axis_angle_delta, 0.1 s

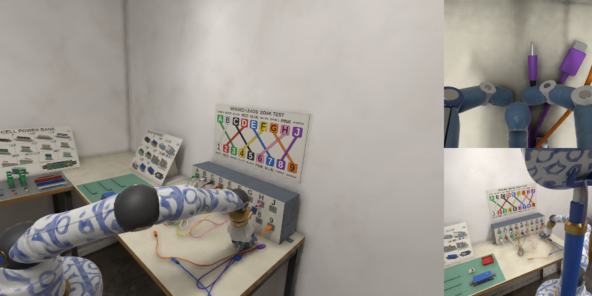R 642 -228 1, 37 14 -92, -36 -89 -28, 18, tips 0 -15 132, 14 6 133, 18 -10 95. Base. Camera 30 -677 561, 70 67 -24, 70 -71 6

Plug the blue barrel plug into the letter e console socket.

position: -1.4 -0.1 0.1; rotation: 0.66 0.75 -0.03 0.3; gripper: 1.8; thumb: 0.0 0.0 0.0; index: -0.1 0.1 0.0; middle: 0.0 0.0 0.0
base: 0.0 0.0 0.0
